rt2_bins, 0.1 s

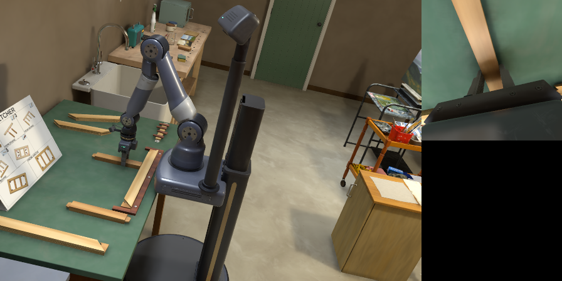R 341 -28 18, 1 0 -100, -1 -100 0, 35. Base. Camera -11 1493 1002, -1 -89 -46, -98 -9 20

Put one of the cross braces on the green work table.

0 127 128 128 128 128 128 255 128 128 128
